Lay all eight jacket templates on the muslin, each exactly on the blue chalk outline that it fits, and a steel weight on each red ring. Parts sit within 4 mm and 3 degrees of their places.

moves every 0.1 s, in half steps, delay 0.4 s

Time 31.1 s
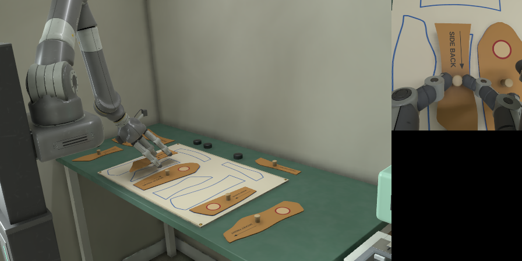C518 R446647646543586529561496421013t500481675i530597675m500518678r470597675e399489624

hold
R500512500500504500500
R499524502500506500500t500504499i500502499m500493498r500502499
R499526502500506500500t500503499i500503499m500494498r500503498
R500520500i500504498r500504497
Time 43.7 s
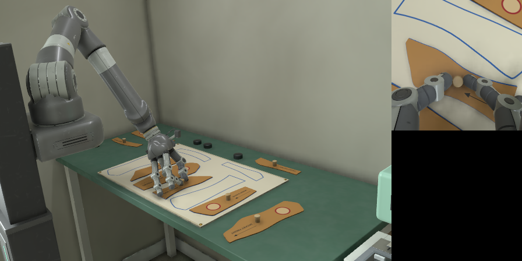C518 R477655603548583472455496411016t500481676i530609669m500520678r470607669e391516640

R501496498t500496500i500506495m500502500r500509493
R505478494t500497500i500505495r500505495
R511456485r500502498
R525448469500502497500i500503497r500504496
R542452449500506497500r500505496
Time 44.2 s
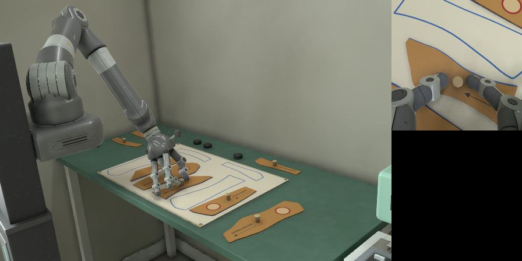C518 R477655603548583472455496411027t500474676i530619662m500525678r470619662e391516640

R556470434498508496500
R563488424496510495500
R564496423496512495500r500501499
R564498423496514495500e588508485
R564500423496516495500e577518490
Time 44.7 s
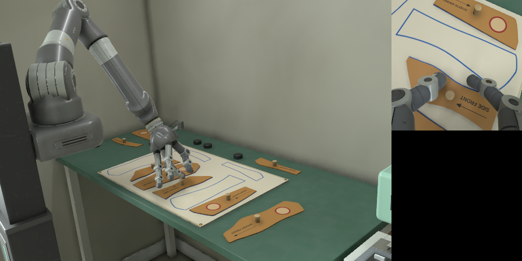C518 R483645596549582471454496411031t500471676i530624657m500526678r470622659e397506636

R564500423496518495500
R565500421498520496500
R565500421498522496500
R566500424498524499500
R564500426500524500500
